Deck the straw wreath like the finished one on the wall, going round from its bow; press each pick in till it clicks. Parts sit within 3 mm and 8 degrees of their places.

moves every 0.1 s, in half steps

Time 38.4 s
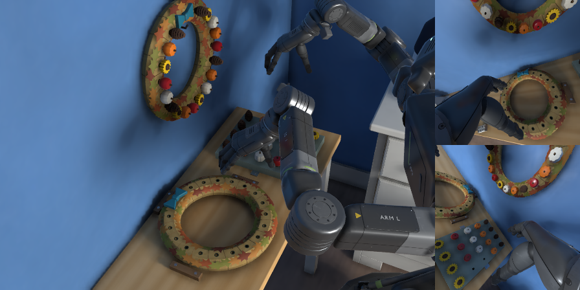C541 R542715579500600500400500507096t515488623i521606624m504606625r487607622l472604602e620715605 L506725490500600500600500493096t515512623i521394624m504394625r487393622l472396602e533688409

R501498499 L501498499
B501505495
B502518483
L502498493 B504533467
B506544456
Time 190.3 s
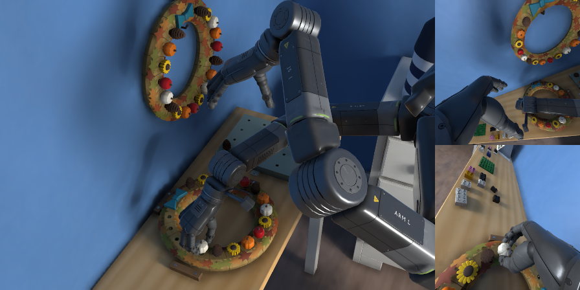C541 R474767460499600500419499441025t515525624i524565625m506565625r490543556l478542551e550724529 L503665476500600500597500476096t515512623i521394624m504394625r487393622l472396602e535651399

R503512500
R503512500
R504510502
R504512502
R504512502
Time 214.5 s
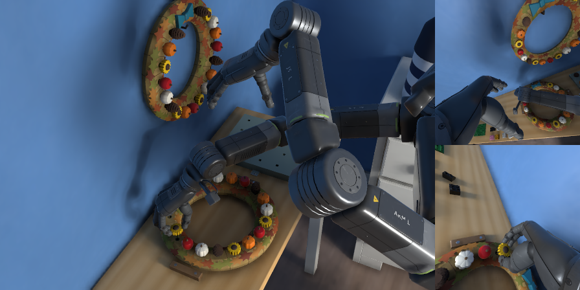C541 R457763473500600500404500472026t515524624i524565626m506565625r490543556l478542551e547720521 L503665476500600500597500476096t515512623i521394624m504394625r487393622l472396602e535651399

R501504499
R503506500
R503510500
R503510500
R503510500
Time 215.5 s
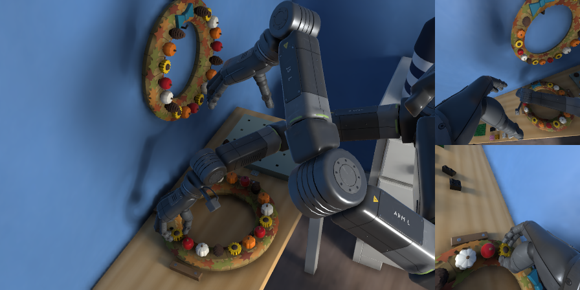C541 R457769473500600500404500472026t515525624i524565625m506565624r490543556l478542551e548723521 L503665476500600500597500476096t515512623i521394624m504394625r487393622l472396602e535651399

R501508499t501520495i498489497m500492497
R504508499
R503512500t502522494
R503516500t503525493i498487496m500490497
R503520500t503527491i498486495m500489496
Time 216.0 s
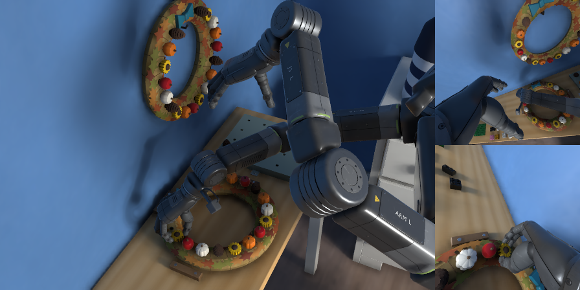C541 R457770472499600500404499472026t514524624i524565625m506565624r490543556l478542551e548724520 L503665476500600500597500476096t515512623i521394624m504394625r487393622l472396602e535651399

R500498500t503529490
R503498500
hold
hold
hold
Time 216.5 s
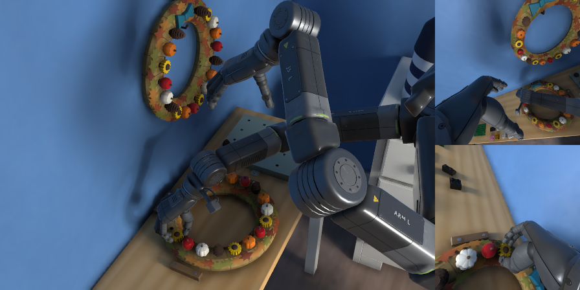C541 R457769473500600500404500472025t514525624i524565625m507565624r490543556l478542551e548724520 L503665476500600500597500476096t515512623i521394624m504394625r487393622l472396602e534651399

hold
Rt502522494i498489497m499491497
Rt501507498i499496499m500497499
Rt500499500i500501500m500501500
Rt500499500i500501500
Rt500499500i500502500m500502500
Rt500498500i500502500m500502500
Rt500496500i500506500m500505500r500499502l500499501
Rt501497500i500506500m500506501l501497503
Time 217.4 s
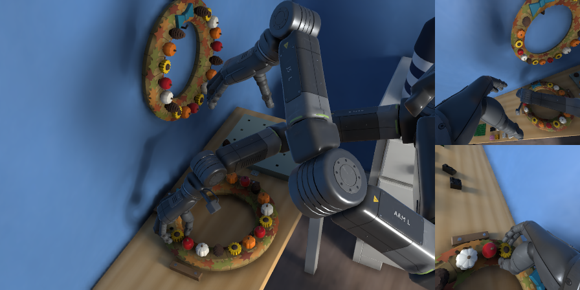C541 R457770472500600500404500472035t514520624i524570625m506570624r490542556l478541551e548724520 L503665476500600500597500476096t515512623i521394624m504394625r487393622l472396602e535651399

Rt501499500i500504500m500504501r500499505l500499504
Rt501501500r500499504l500499503
R503494500t500499500i500503500m500503500r500499507l500500506
R501484501
R503472503m500502500r500499504
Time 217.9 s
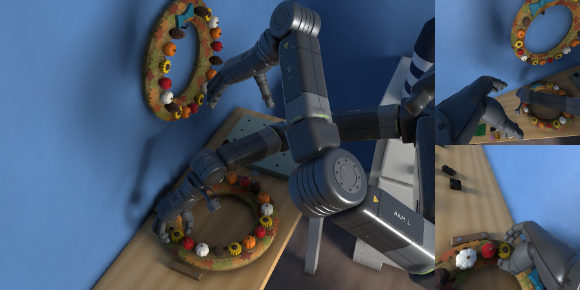C541 R457768473500600500404500472042t515519624i524575625m506575625r490540565l478539558e548724521 L503665476500600500597500476096t515512623i521394624m504394625r487393622l472396602e535651399

R509464510r500500502
R517466525
R533472551
R547482576499500499500
R556490592e547506592
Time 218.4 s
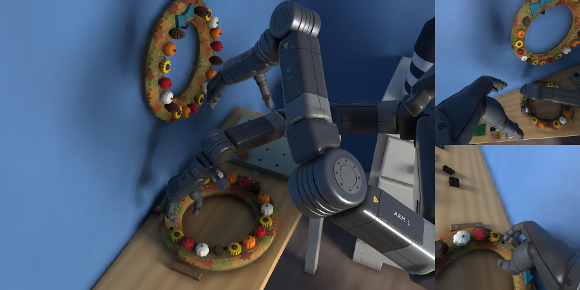C541 R465761485500600500404500472042t514518624i524576625m506575625r490540566l478540559e552723533 L503665476500600500597500476096t515512623i521394624m504394625r487393622l472396602e535651399

R561494598
R561496598
R561496598
R560496597
R560496597e569496567
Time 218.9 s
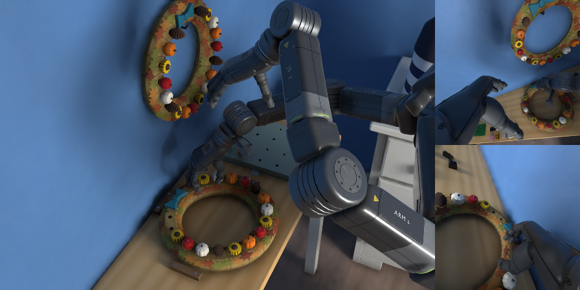C541 R480761512500600500404500472042t514518624i524576625m506575625r490540566l478540559e569725556 L503665476500600500597500476096t515512623i521394624m504394625r487393622l472396602e535651399

R559496595e572492562
R559496595e573492555
R559496595e574492549
R560498597e575490545
R559498595e574488538
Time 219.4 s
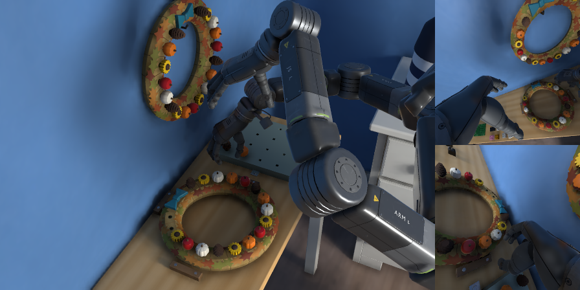C541 R494761536500600500404500472042t514518624i524576625m506575625r490540566l478540559e589723571 L503665476500600500597500476096t515512623i521394624m504394625r487393622l472396602e534652399

R557502594
R553510584
R543520569
R527524543
R513524518
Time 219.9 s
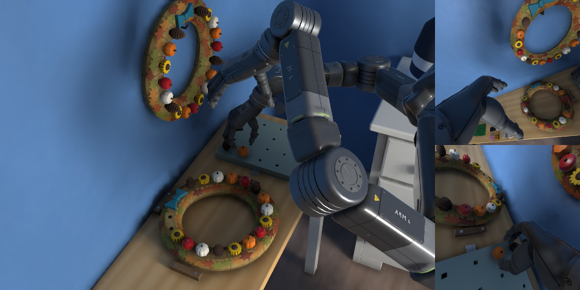C541 R506765557500600500404500472042t514518624i524576625m506575625r490540566l478540559e604721577 L503665476500600500597500476096t515512623i521394624m504394625r487393622l472396602e534651399

R505514503
hold
hold
hold
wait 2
R499498496
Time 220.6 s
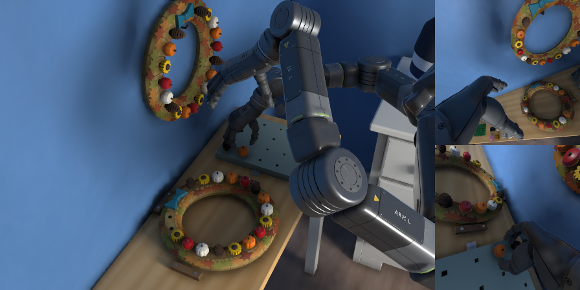C541 R506767557500600500404500472042t514518624i524576625m506575625r490540566l478540559e605721577 L503665476500600500597500476096t515512623i521394624m504394625r487393622l472396602e534651399

hold
hold
R501496499
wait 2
R501502499
R501508499
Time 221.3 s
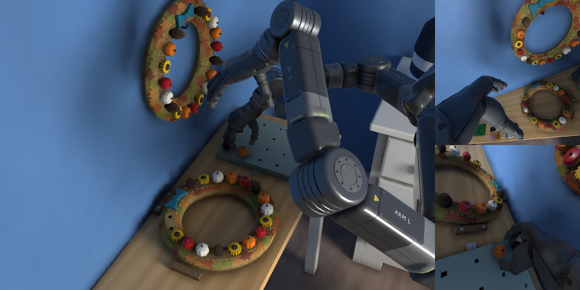C541 R506767557500600500404500472042t514518624i524576625m506575625r490540566l478540559e605722577 L503665476500600500597500476096t515512623i521394624m504394625r487393622l472396602e534651399

R501520499
R501526499t501503500i500497500m500497500
R501522499t501505500i500495500m500495500
R500512497i500495500m500495500
R502506496t500504500i500495500m500495500
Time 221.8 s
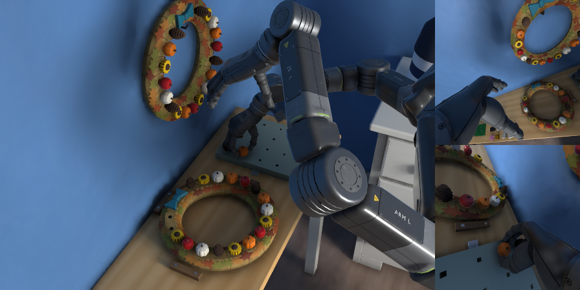C541 R506773557500600500404500472033t515523624i524571625m506571625r490540566l478540559e605724577 L503665476500600500597500476096t515512623i521394624m504394625r487393622l472396602e534651399

Rt500504500i500495500m500495500
Rt500504500i500495500m500495500
R501494499t500499500i500495500m499500500
R501482499t500505499i499497499m500498499
R500466497t501517496i499493498m500493497r500500498l501500499
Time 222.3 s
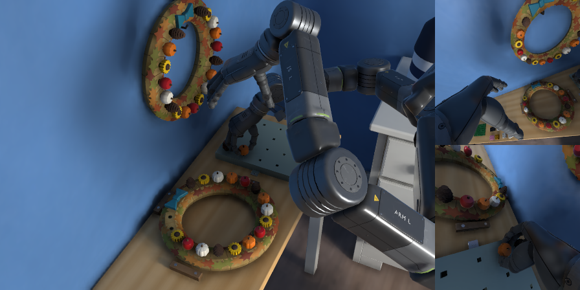C541 R506772557500600500404500472029t515523625i524566626m506568625r490540566l478540559e605723577 L503665476500600500597500476096t515512623i521394624m504394625r487393622l472396602e534651399

R496444493501502501500t502523493i498492497m500490496r500500497l501500497
R492428485501504501500t502521494m500491497
R478428466500506500500i498490497m500490497r500500497
R463440447499506499500r500500497l500500498e448486487
R447460426501508499500i499489497l500500498e430492479
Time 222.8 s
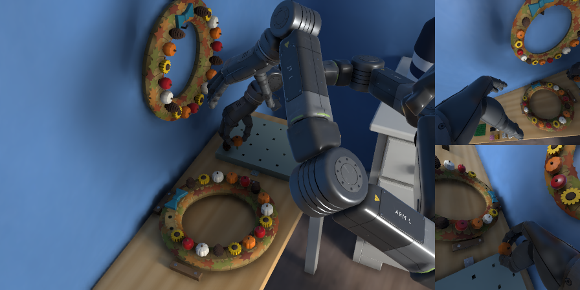C541 R500755549500600500403500476026t515526624i524567625m506567625r490540561l479540555e599720576 L503665476500600500597500476096t515512623i521394624m504394625r487393622l472396602e534651399

R438476413501508499500t502521494m499489496r500500497l500501498e421500469
R434488406500508500500l500501498e416506460
R434492406501508501500i498489497r500501497l500501498
R434498406501508501500t502522493i498488497m500489496l500501498
R434496406500510500500t502523493l500501498
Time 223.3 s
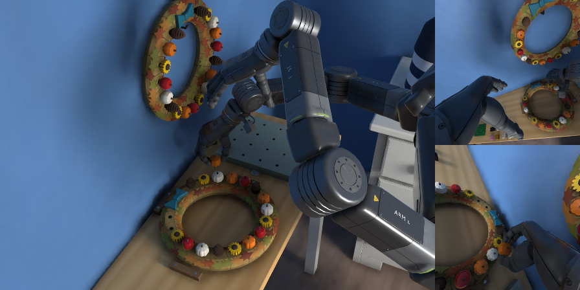C541 R482754524501600500401501484025t515526624i524566625m506566625r491541558l478541552e577720564 L503665476500600500597500476096t515512623i521394624m504394625r487393622l472396602e534651399

R434496406500510500500r499501498
R434498406501508501500t502525492i498487496m500488495
R434498406501508501500t502527491m500487495r499501499
R434498406500508503500i498486496r500502499e428486414
R434500406500508503500e434482409
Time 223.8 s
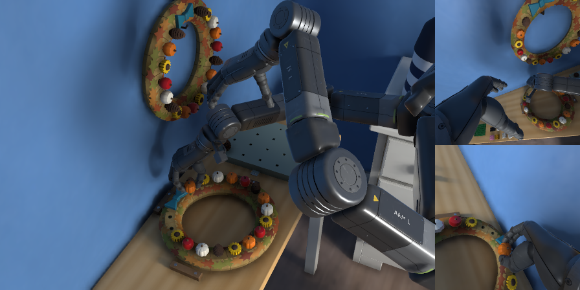C541 R465754499501600500400501492025t515526624i524566625m507566625r490543556l478542551e557719544 L503665476500600500597500476096t515512623i521394624m504394625r487393622l472396602e535651399

R437506409501510501500
R442518418501508501500
R453530432499506501500
R471534459499504501500t503528490m499487495
R490530482
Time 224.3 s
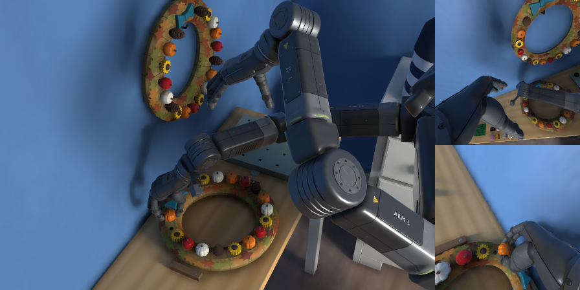C541 R453760482501600500400501498025t515526624i525566625m506566625r490543556l478542551e547718521 L503665476500600500597500476096t515512623i521394624m504394625r487393622l472396602e535651399

R500516497501502501500
hold
hold
hold
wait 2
R501498501
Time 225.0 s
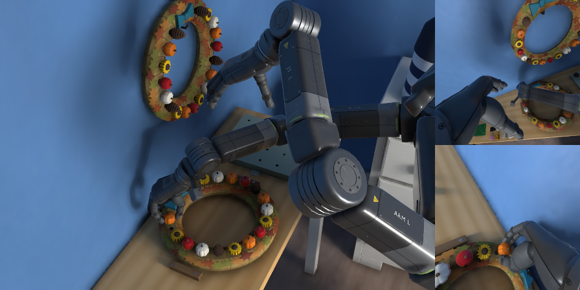C541 R453762482500600500400500498025t515526624i525566626m506566625r490543556l478542551e547719520 L503665476500600500597500476096t515512623i521394624m504394625r487393622l472396602e535651399

R503498503
hold
R503498500
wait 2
R503500497
R504504496
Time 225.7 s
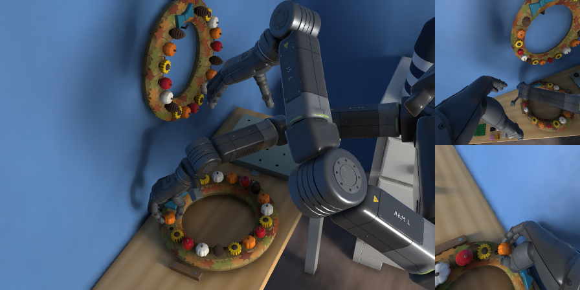C541 R453763482500600500400500498025t515526624i525566626m506566625r490543556l478542551e547719520 L503665476500600500597500476096t515512623i521394624m504394625r487393622l472396602e535651399

R504506496
R504508499
R503508500
R503510500
R501510499
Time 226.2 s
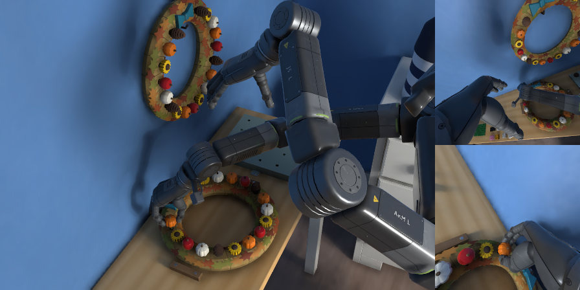C541 R453765482500600500400500498025t515526624i525566626m506566625r490543556l478542551e547721520 L503665476500600500597500476096t515512623i521394624m504394625r487393622l472396602e535651399

R501510499
R503508500
R503508500
R503508500
R501510499
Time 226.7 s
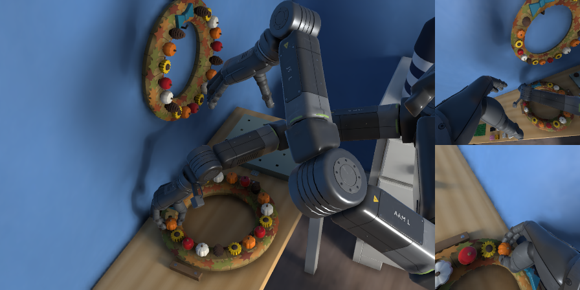C541 R453769482500600500400500498025t515526624i525566626m506566625r490543556l478542551e547722520 L503665476500600500597500476096t515512623i521394624m504394625r487393622l472396602e535651399

R501510499
R503508497
R504510499
R503516500
R501518499
